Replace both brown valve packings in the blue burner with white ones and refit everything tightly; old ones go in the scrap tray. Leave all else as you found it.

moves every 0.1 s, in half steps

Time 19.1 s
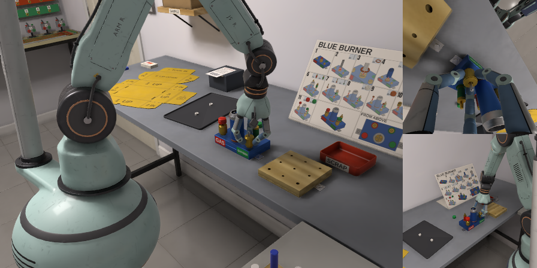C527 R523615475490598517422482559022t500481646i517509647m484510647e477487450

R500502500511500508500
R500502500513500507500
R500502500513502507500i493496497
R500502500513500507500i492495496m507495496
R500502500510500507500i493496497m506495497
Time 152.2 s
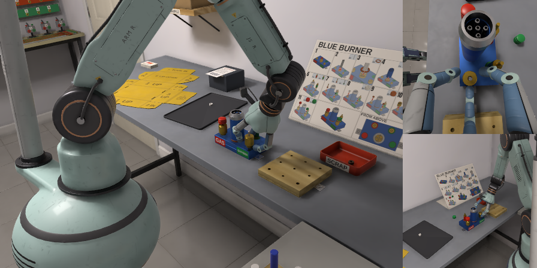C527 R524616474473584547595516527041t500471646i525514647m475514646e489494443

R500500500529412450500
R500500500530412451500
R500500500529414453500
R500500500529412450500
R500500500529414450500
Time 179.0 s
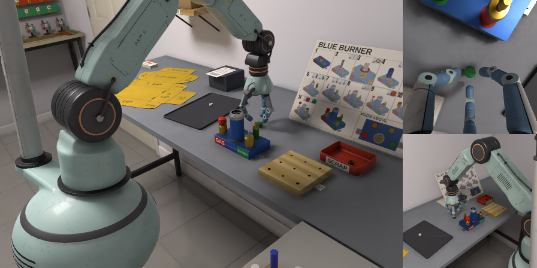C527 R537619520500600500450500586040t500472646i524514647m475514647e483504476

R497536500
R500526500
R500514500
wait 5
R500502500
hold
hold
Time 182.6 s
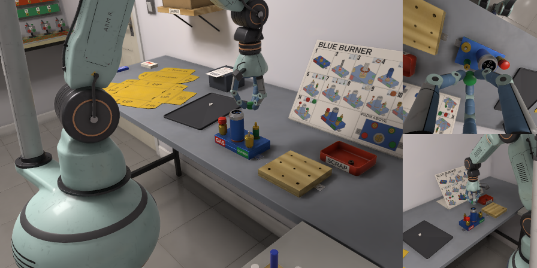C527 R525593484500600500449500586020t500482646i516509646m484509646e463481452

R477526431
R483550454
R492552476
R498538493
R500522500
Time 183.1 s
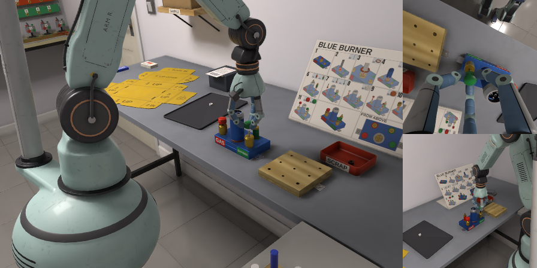C527 R523603475500600500449500586020t500482646i516509646m484509646e465481451

hold
hold
hold
R501506499t500519490i477487485m524486484
R501512499t500533477i462478465m539477464
R501516499t500541466i455474447m546473445
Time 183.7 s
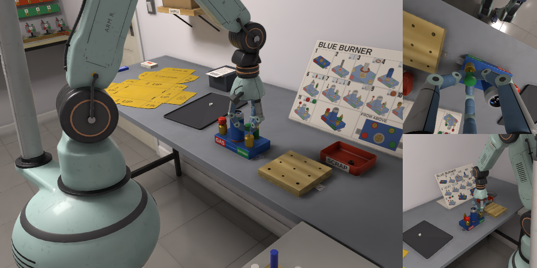C527 R523605475500600500449500586017t500484645i514508645m484509646e466482451

R500514500t500540466m546473445
R500514500i456475449m547473444
R500514500t500538468i457475451
R500516500
R501520501
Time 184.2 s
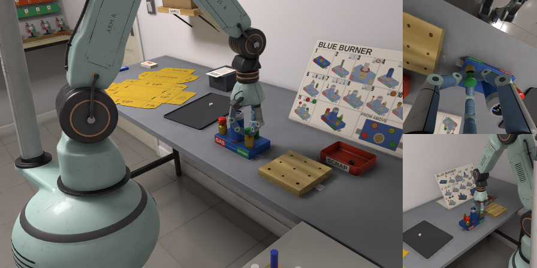C527 R523609474500600500449500586016t500486644i513508644m484509646e468483452

R501516501
R500518503
R500522503
R500526503i456475449m546473446
R500526503
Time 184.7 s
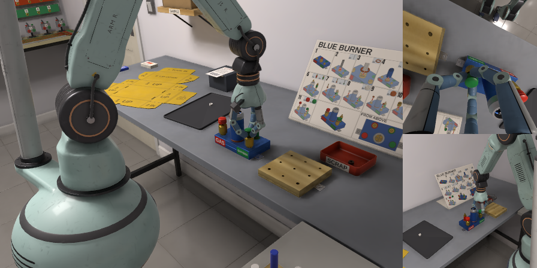C527 R524610474501600500449500586014t500489642i510489637m494518642e469483453

Rt500536470m542469448
R483516500t500529477i467500469m529462457
Rt500526480m522462462
R477510495t500525481i466504471m521463465
R477508495t500521485i469506477m517465472
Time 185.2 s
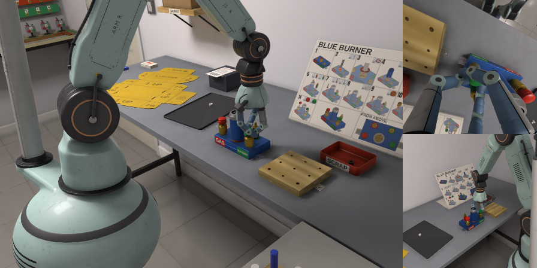C527 R526611475501600500449501586016t500495639i508480636m507521637e471485453

R477504495t500517489i472508482m513467479
R477502495t500512493i477511487m508470486
R477500495t500507497i482514492m503473492
R477498495t500502500i488518498m497477497
R479498496t500499501i491520500m494479499
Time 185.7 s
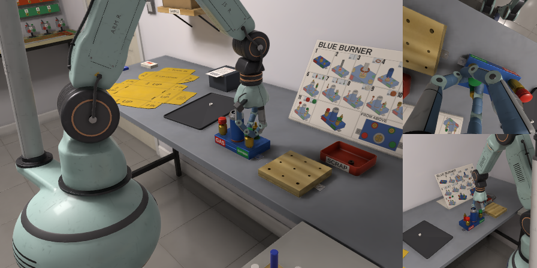C527 R525610475501600500449500586016t500490643i511484638m499519642e470484453

R480498498i492519502m496481498
Rt500503499i493517502m502486497
Rt500503498i494515502m507490495
Rt500503498i495514502m510493495
Rt500502499i496514503m510494495
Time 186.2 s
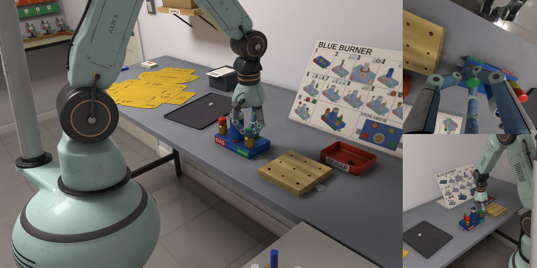C527 R524610474501600500449500586016t500486644i512489640m489515645e469483452

Ri497514503
Rt500501500i500507503m507495497
Rt500501500i499503501m502498499
Rt500499500i501501500m499500500
Rt500498499i502502500m497502500
Rt500496499i504503500m496503500
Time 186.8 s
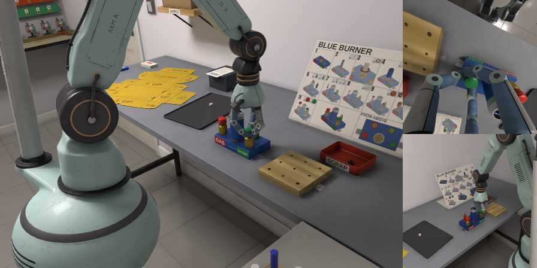C527 R523610475500600500449500586021t500483645i514489640m487516646e469484453

R499500501t500493500i509512504m493500500
Rt500492501i509520506m493498501
Rt500495502i506517506m496496501
R500498500i501512503m498497501
R500486500t500500501
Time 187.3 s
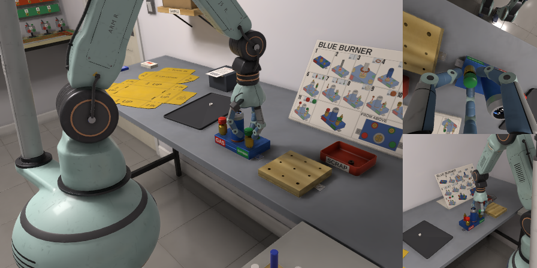C527 R523610475500600500449500586033t500475646i522510646m479513646e469483453

R501474501
R501470501
R500474500i500501501
R500484500
hold
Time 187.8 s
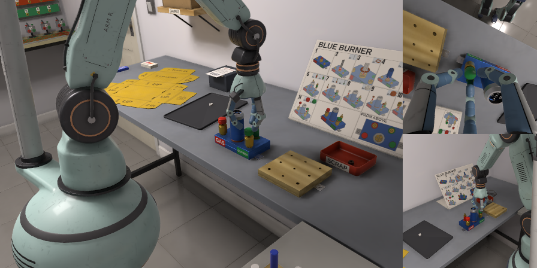C527 R523603475500600500449500586033t500475647i521512647m479513647e465481451

hold
hold
Rt500505500i495497500m504497500
hold
Rt500505500i495497500m504497500
Rt500505500i494497500m504497500
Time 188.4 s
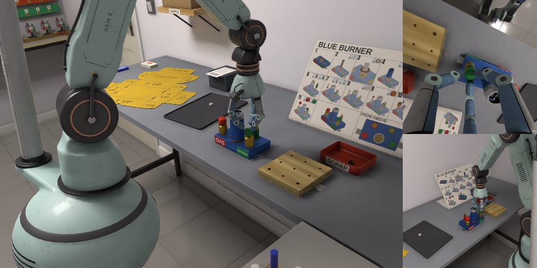C527 R523603475500600500449500586023t500481647i517509647m483510647e465481451

Rt500505500i495497500m504497500
Rt500505500i494497500m505497500
Rt500505500i494497499m505497500
Rt500505500i494497499m505497500
Rt500505500i495497500m505497500
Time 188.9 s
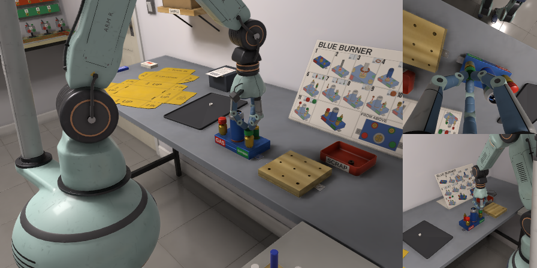C527 R523603475500600500449500586006t500489647i508505647m490506647e465481451

Rt500505500i496497500m505497500
Rt500505500i496498500m505497500
Rt500505500m505497500
R500504500t500504498i493496497m506497497
R500510500t500505497i492495496m507496496
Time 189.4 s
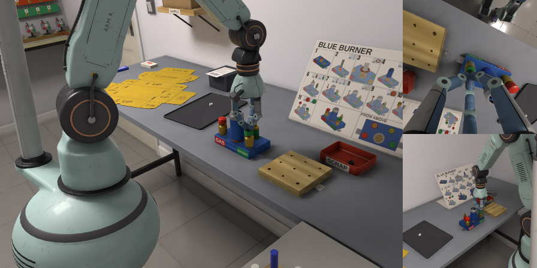C527 R523604475500600500449500586000t500492647i506504648m493504648e465481451

R500516500t500505497m507496496
R500522500
R501528499
R500534497t500522487i473485479m527486479
R500536497t500536471i459477453m541477454
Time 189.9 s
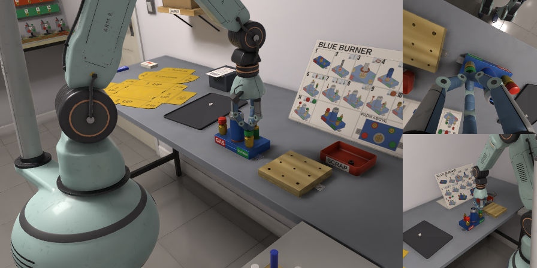C527 R523604475501600500449500586000t500494646i505503646m494503646e466482451

Rt500543459i455474434m546474435
R499534501i455474435
Rt500541461i456474436m545474437
hold
R499530501i456474437
R499522501
R499510501
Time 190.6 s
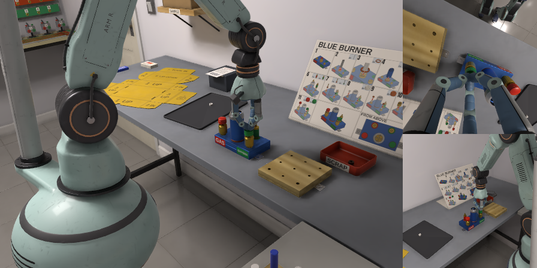C527 R523605475501600500449501586000t500495645i504503645m495502645e466482451

R499502501
R499494501
R499492501
Rm545475437
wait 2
Rt500536467i458475445m542476445
